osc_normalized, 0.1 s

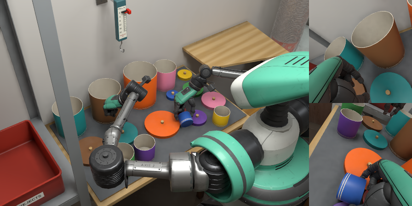R 446 -70 49, -20 6 -98, 33 95 -1, 35, tips 15 11 124, 15 80 126, 6 44 73, -10 40 65, -21 39 59. L 539 217 144, 0 -1 -100, -93 -37 0, 11, tips 15 -28 124, 15 -65 126, 6 -43 74, -10 -40 66, -22 -39 59. Base. Camera -294 696 1111, 57 -46 -68, -61 -79 3

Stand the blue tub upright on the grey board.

[0.000, 0.000, 0.000, 0.000, 0.000, 0.000, 0.59, 0.000, 0.000, 0.000, 0.000, 0.000, 0.000, 0.000, 0.000, -0.007, 0.000, 0.000, -0.007, 0.005, 0.000, -0.007, 0.000, 0.000, 0.000, 0.000, 0.000, 0.000, 0.77, 0.000, 0.000, 0.000, 0.000, 0.000, 0.000, 0.000, 0.000, 0.000, 0.000, 0.000, 0.000, 0.000, 0.000, 0.000, 0.000, 0.000, 0.000]
